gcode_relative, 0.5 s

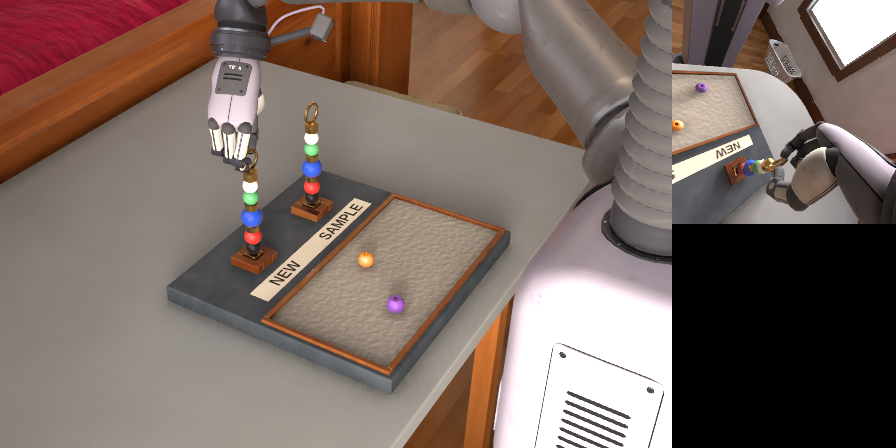R 537 -201 163, 5 -13 -99, -37 92 -14, 5, tips 12 26 91, 15 52 92, 6 36 62, -8 34 55. Base. Camera -45 527 713, 44 -70 -57, -84 -54 1

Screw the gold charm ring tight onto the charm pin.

G91 G1 X0.0 Y0.9 Z3.4 A0.3 B-0.2 C18.9 S36.3
M100 (thumb) -6.7 -20.9 1.7
M100 (index) -2.2 19.1 0.5
